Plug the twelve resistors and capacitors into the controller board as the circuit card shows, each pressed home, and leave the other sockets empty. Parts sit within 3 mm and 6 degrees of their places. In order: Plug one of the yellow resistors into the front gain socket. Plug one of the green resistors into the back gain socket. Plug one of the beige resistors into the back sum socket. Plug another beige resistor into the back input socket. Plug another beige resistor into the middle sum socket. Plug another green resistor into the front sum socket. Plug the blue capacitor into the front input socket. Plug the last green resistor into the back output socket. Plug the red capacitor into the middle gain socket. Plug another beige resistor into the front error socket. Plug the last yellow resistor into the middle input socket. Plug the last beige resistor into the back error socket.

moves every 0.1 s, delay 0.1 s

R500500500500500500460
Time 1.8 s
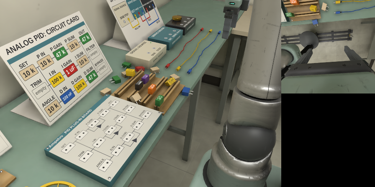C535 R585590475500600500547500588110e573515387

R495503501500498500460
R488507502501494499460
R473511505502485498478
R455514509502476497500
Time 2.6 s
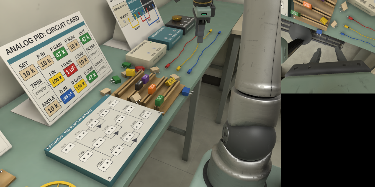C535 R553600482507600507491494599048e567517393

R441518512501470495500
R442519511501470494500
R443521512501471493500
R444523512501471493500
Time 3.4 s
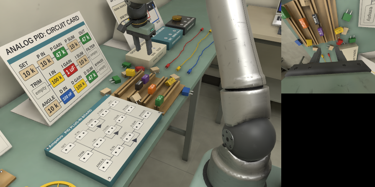C535 R503621493516597517416505555048e548533418

R467537507500483496500
R482531504500491497500
R493520502500496499500
R498511501
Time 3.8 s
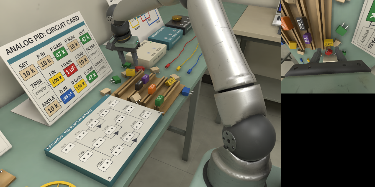C535 R493635495518596519408509539048e541542425

R501505500
hold
R500500500
hold
hold
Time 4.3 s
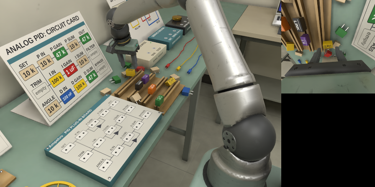C535 R493636495518596520408509539048e540542425

R501504500
R502511500
R502516500
R502518499
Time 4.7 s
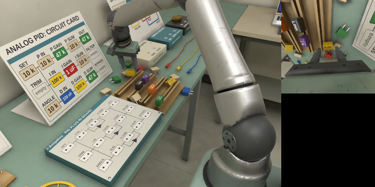C535 R494640495518597520408509539048e540543426

R501515499
R501509500
R500504500
hold
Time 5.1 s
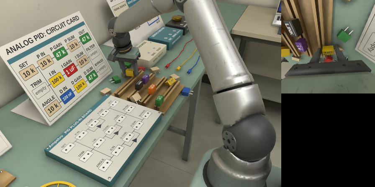C535 R494645495518596520408509539048e539545427

hold
R500500500500500500460
R500500500500500500460
R500501500500500500463
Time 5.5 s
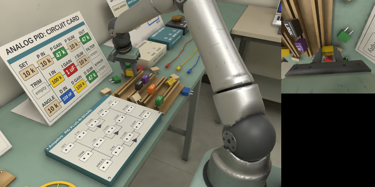C535 R494645495518596520408509539036e539545427

hold
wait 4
R500492500
R500482498500501500500
R501471490500505500500
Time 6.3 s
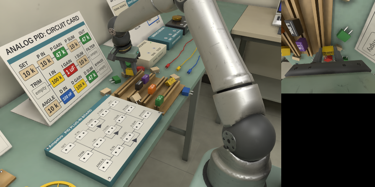C535 R494641494518596520409509539036e540543426

R502466480500510501500
R501469464500517503500
R501476450499524503500
R502483443499528503500
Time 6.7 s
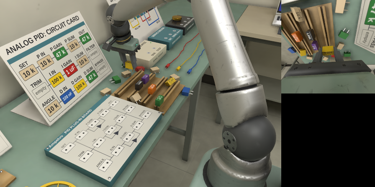C535 R494628479518597515421505561036e542532414

R502490441499529502500
R502494440499530501500
R502497439500530501500
R502500438500530501500
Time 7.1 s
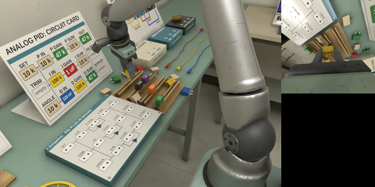C535 R495625453520598507456503590036e544523399

R502503439499530500500
R502505440499530499500
R501507440500530499500
R501510439501530498500
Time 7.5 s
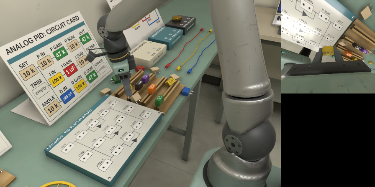C535 R496627426521598497501502600036e546518387

R502512441500529497500
R502514446500526497500
R501516455500523498500
R501516469500515498500
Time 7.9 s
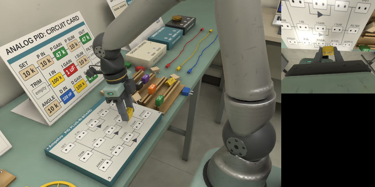C535 R496633402523597490540500591036e545517380

R500514483500508499500
R500510494
R500506499
R500504500
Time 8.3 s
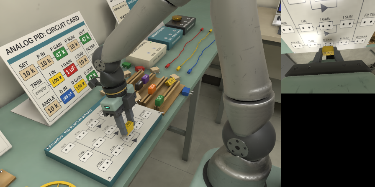C535 R496638397523597488547500588036e543518381

R500503500500500500500
hold
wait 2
R500501500
R500503500
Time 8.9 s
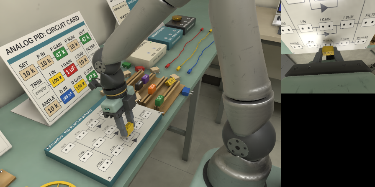C535 R496638397523597488547500588036e542518382

R500504501
R500505501
R500505500499501500500
R500505500
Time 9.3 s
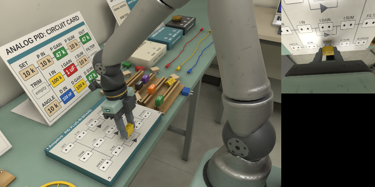C535 R496640398523597488547500588036e541518383

R500506500500500500500
R500507500e497502506
R500507500e497502507
R500507500
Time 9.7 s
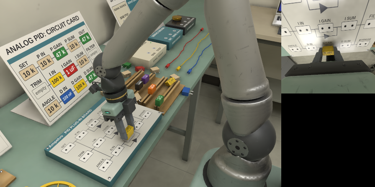C535 R496642398523596487547500588036e540519385

R500508500
R500509500
R500508500
hold
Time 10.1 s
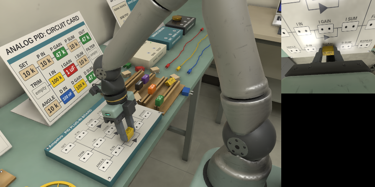C535 R496644398523596487547500588036e539520386

hold
R500503500500500500500
R500499500
R500498500
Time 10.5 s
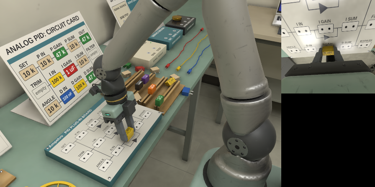C535 R496644398523596487547500588036e539520385

hold
hold
R500500500
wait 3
R500500500500500500514
R500500500500500500512
hold
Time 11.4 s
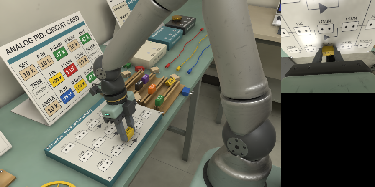C535 R496644398523596488547500588050e539519385

hold
R500496500
R500487500
R499475503500499501500
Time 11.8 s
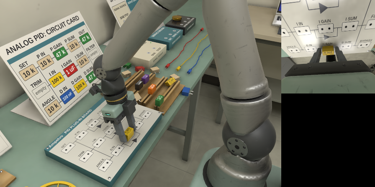C535 R496642398523596487547500588048e541519384

R498461510498497503500
R496454521497495507500
R493458536495491511500
R490468548494487515500
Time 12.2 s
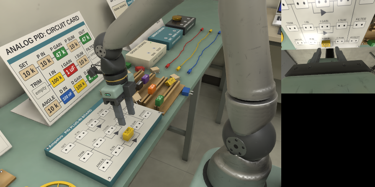C535 R495625405516598486541506591048e551515378

R488479556494484518500
R488487559495483520500
R487494562496483521500
R487500561497483522500
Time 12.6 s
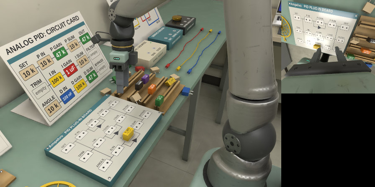C535 R490616430492597478514522596048e552517389

R487505561499484522500
R487509561500485522500
R487513560501485522500
R488517559502486522500
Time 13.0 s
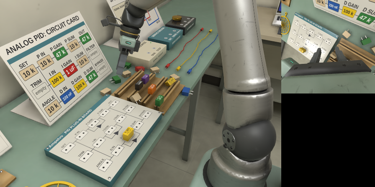C535 R484618457467590472482523595048e552528411

R488521556503487522500
R488526554504488521500
R489533549504489520500
R491535538503492516500
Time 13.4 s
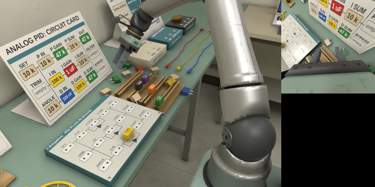C535 R480628482446577467457509590048e556548435

R494531523502496510500
R496524510502498505500
R497515502
R499508500
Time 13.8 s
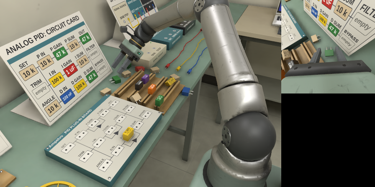C535 R478640491438571465451500587048e557559443

hold
hold
hold
R499507499
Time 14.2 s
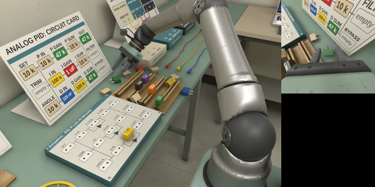C535 R478642491438571465451500587048e557559443

R499514499499500500500
R499518499
R500517500
R500513500
